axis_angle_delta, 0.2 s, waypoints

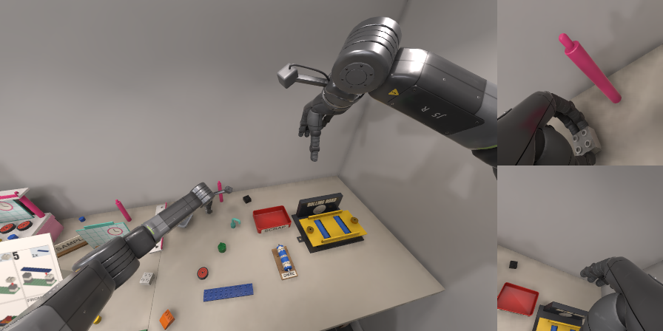R 477 -134 1258, 0 0 -100, 100 0 0, 96, tips 15 -12 123, 21 106 124, 4 106 125, -13 107 122, -28 104 102. L 621 211 821, 0 1 -100, -92 -39 0, 28, tips 15 -25 124, 23 -68 125, 6 -68 125, -10 -40 61, -21 -40 55. Base. Camera 81 3 1482, 80 3 -60, 3 -100 0

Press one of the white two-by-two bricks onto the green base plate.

right rotation: 0.55 -0.79 0.28 0.2
left position: -2.0 -1.1 3.0; gripper: 1.4; thumb: 0.0 -0.7 -0.2; index: -0.1 0.4 -0.1; middle: 0.0 0.3 -0.1; ring: 0.0 -0.1 -0.2; little: 0.0 -0.1 -0.2
base: 0.0 0.0 0.0
